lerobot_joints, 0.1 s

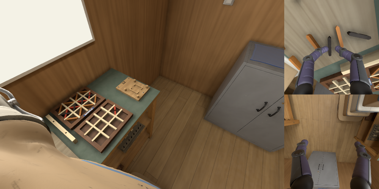R joints -16 133 18 136 -56 26 67, 263 -374 344, 0 0 -100, 0 100 0, 126, tips 0 -74 146, 0 74 147. L joints -9 97 -92 117 11 -19 -35, -13 509 53, 0 0 -100, 52 85 -1, 17, tips 0 17 146, 0 -17 147. Torso joints 626. Base. Head 31 49. Camera 79 42 692, 56 34 -75, 52 -85 0
{"right_j1.pos": -15.6, "right_j2.pos": 133.2, "right_j3.pos": 18.2, "right_j4.pos": 135.8, "right_j5.pos": -56.3, "right_j6.pos": 25.5, "right_j7.pos": 66.9, "right_grip.pos": 100, "right_thumb_x.pos": 0.0, "right_thumb_y.pos": -74.4, "right_thumb_z.pos": 146.1, "right_index_x.pos": 0.0, "right_index_y.pos": 73.6, "right_index_z.pos": 146.7, "left_j1.pos": -8.9, "left_j2.pos": 97.3, "left_j3.pos": -91.6, "left_j4.pos": 117.1, "left_j5.pos": 11.3, "left_j6.pos": -19.1, "left_j7.pos": -35.5, "left_grip.pos": 14, "left_thumb_x.pos": 0.0, "left_thumb_y.pos": 17.4, "left_thumb_z.pos": 146.1, "left_index_x.pos": 0.0, "left_index_y.pos": -16.6, "left_index_z.pos": 146.8, "t1.pos": 625.5, "forward.pos": 0.0, "left.pos": 0.0, "turn_left.pos": 0.0, "pan.pos": 31.4, "tilt.pos": 48.8}

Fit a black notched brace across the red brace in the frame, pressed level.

{"right_j1.pos": -15.6, "right_j2.pos": 133.2, "right_j3.pos": 18.2, "right_j4.pos": 135.9, "right_j5.pos": -56.3, "right_j6.pos": 25.5, "right_j7.pos": 66.9, "right_grip.pos": 100, "right_thumb_x.pos": 0.0, "right_thumb_y.pos": -74.4, "right_thumb_z.pos": 146.1, "right_index_x.pos": 0.0, "right_index_y.pos": 73.6, "right_index_z.pos": 146.8, "left_j1.pos": -9.7, "left_j2.pos": 96.7, "left_j3.pos": -92.6, "left_j4.pos": 116.4, "left_j5.pos": 13.4, "left_j6.pos": -18.9, "left_j7.pos": -37.1, "left_grip.pos": 14, "left_thumb_x.pos": 0.0, "left_thumb_y.pos": 17.4, "left_thumb_z.pos": 146.1, "left_index_x.pos": 0.0, "left_index_y.pos": -16.3, "left_index_z.pos": 146.4, "t1.pos": 625.5, "forward.pos": 0.2, "left.pos": 0.0, "turn_left.pos": 0.0, "pan.pos": 31.4, "tilt.pos": 48.8}
